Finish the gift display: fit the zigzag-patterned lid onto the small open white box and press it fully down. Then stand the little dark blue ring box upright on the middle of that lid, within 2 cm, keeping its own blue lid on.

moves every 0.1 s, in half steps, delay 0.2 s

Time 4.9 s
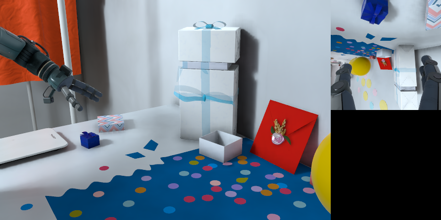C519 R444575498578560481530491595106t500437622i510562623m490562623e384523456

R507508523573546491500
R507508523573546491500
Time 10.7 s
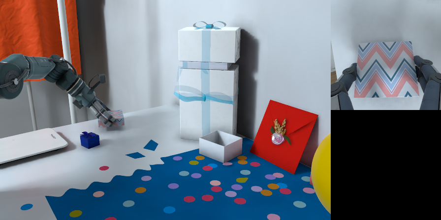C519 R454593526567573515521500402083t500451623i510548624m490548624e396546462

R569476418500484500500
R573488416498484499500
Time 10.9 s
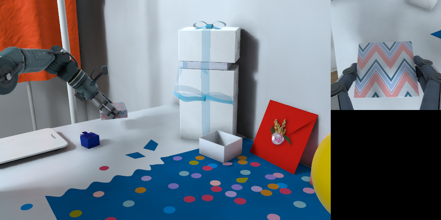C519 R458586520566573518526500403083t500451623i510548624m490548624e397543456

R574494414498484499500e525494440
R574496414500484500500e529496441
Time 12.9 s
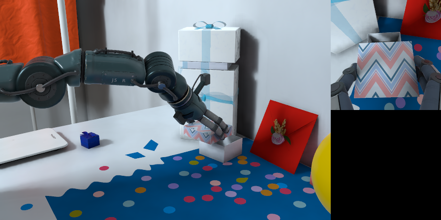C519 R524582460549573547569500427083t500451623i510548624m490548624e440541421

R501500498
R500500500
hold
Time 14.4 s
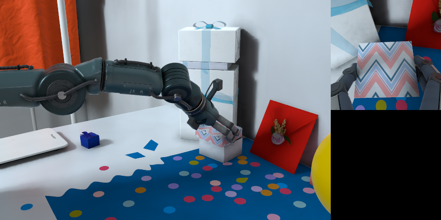C519 R533587468549568555569509428083t500451623i510548624m490548624e450546423

hold
hold
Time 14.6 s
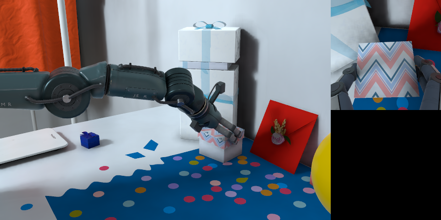C519 R534588469549567556569509429083t500451623i510548624m490548624e450547423

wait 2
R500498500
R501500503499500502500
R500502504495500501500
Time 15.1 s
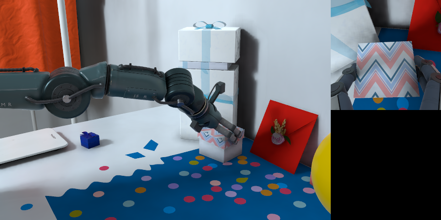C519 R534588469549567556569509429084t500450623i510548624m490548624e450547423

R498502503491500499500t500512500i500488501m500488501
R499502502488500500500
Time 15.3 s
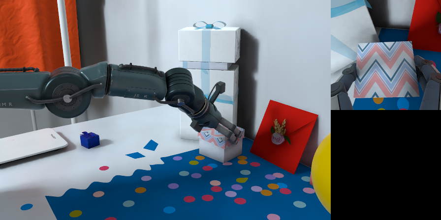C519 R534588469548568555569509428084t500450623i510548624m490548624e451546423

R500504500488500500500
R499508497488500500500
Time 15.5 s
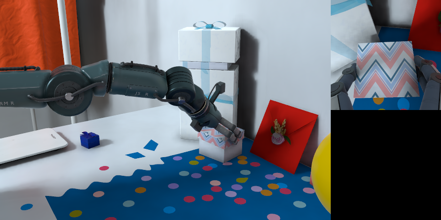C519 R534589470549570552569506428084t500450623i510548624m490548624e451545424

R498508499491500499500
R498508499
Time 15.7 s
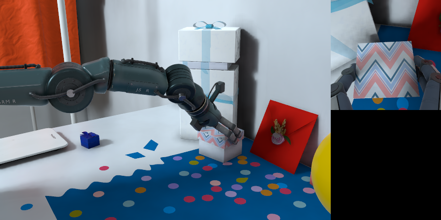C519 R534590470548572549569503428084t500449622i510548624m490548624e452544425

R499508497
R499510497
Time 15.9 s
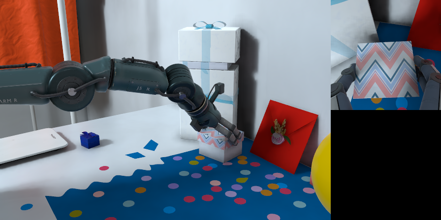C519 R534591470549574547569500428084t500449622i510548624m490548624e452544426

R499510497
R499510497
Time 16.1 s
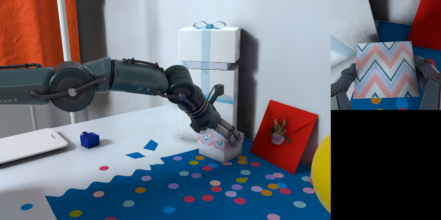C519 R534592470549574547569500428084t500449622i510548624m490548624e452545426

R499508497
R499508497
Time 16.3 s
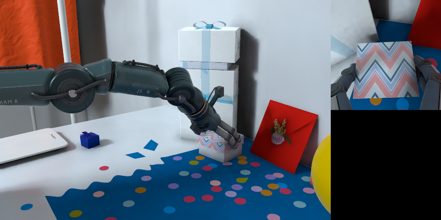C519 R534593470549574547569500428084t500449622i510548624m490548624e452546426

R498508499
R497510498
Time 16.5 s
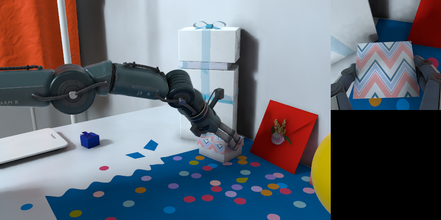C519 R534594470549574547569500428084t500449622i510548624m490548624e452546426

hold
R498504499
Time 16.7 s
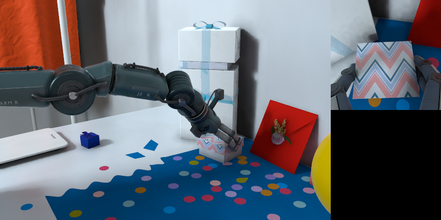C519 R534595470549573547569500428084t500449622i510548624m490548624e452546426

R498500499e502508501
R498498499
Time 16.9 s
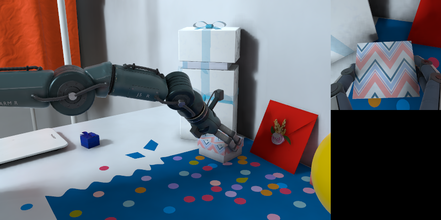C519 R534595470549573547569500428084t500449622i510548624m490548624e452546426

R498496499
hold
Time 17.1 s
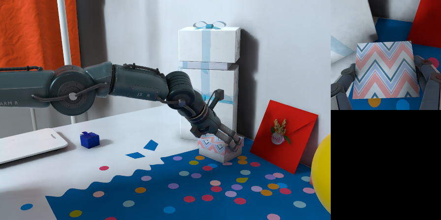C519 R534595470549573547569500428084t500449622i510548624m490548624e452547426

hold
hold
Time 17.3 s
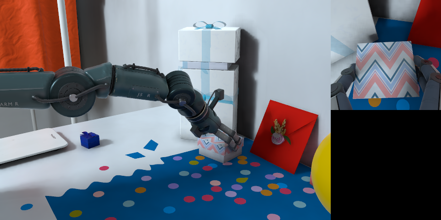C519 R534594470549574547569500428084t500449622i510548624m490548624e452547426

hold
Rt500510501i500492501m500492501
Rt500503500i500497500m500497500
Rt500499500i500501500m500501500
Rt500498500i500502500m500502500
Rt500497500i500503500m500503500
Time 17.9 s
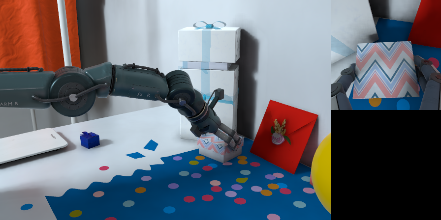C519 R534594470549574547569500428087t500448622i510549623m490549623e452547426

Rt500496500i500504500m500504500
Rt500495500i500506500m500506500
hold
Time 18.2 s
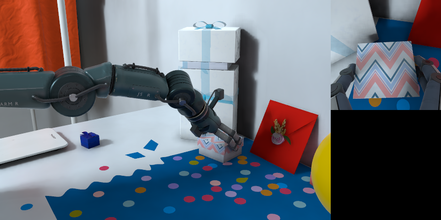C519 R534594470549574547569500428090t500446622i510551624m490551624e452547426

hold
Rt500500501
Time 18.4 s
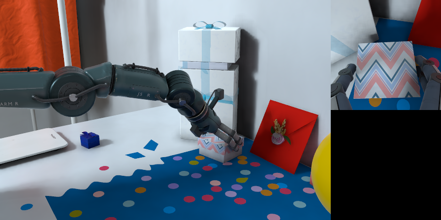C519 R534594470549574547569500428097t500443622i510554624m490554624e452547426

R498494496
R492478490
